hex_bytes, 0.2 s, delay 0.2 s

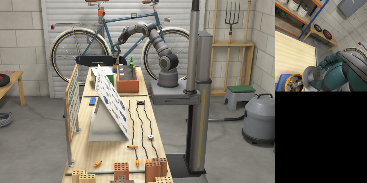R -170 628 2575, 0 100 0, -85 0 53, 23, tips 13 22 104, 20 58 106, 6 56 105. Base. Camera 766, 0 34 94, 100 0 0

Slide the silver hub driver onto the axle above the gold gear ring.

8367A784A7E4811800E85800800800800800800800800800800800800
